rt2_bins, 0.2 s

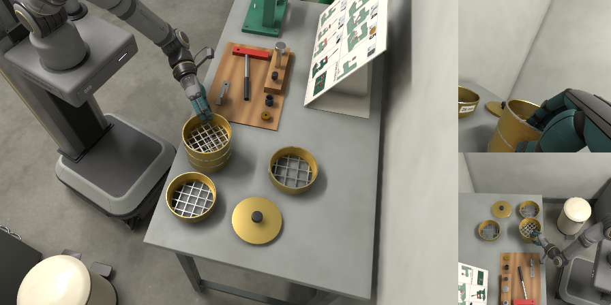R 561 42 98, 63 -15 -76, 44 -74 51, 20, tips 12 23 105, 17 56 106, 3 56 106. Base. Camera 932 -412 882, -29 42 -86, 84 54 -2

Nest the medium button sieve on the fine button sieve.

0 128 128 148 128 128 128 144 128 125 128 128 130 128 128 130 128 128 128 128
